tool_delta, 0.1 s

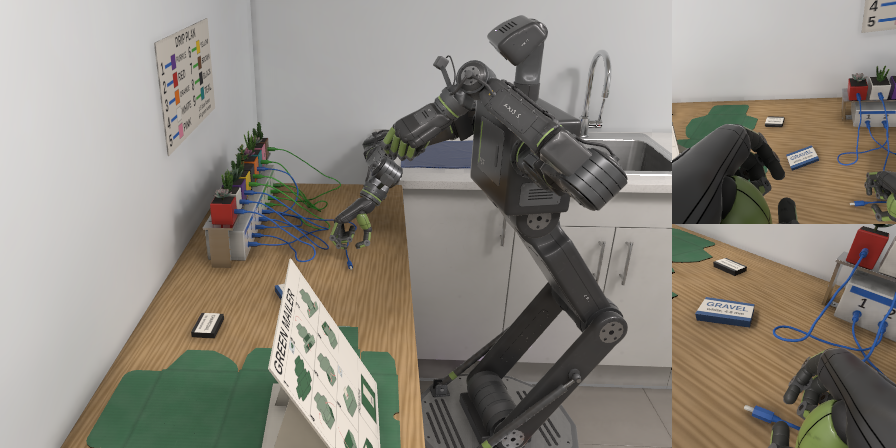R 35 728 1444, 5 90 -43, -99 1 -11, 9, tips 17 30 107, 18 64 108, 6 44 74, -10 40 66, -21 39 60. L 138 429 1295, -17 90 39, 92 0 40, 9, tips 17 -30 106, 18 -64 107, 7 -44 74, -10 -40 66, -22 -39 59. Base. Camera 764, 0 41 91, 100 1 0

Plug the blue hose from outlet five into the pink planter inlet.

R506505519500500500500t500500500i500500500m500500500r500500500l500500500 L500500500500500500499t500500500i500500500m500500500r500500500l500500499 B500500500
